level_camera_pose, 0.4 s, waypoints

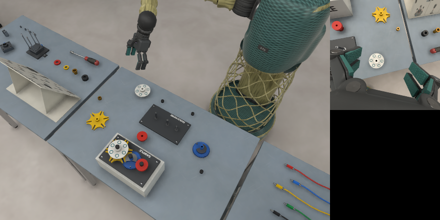R -158 950 905, -32 92 -23, -48 5 88, 112. Camera 1173, 0 84 54, 100 0 0
R460737476468592477452505588112

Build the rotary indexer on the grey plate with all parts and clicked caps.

R458753452468592476441501581112
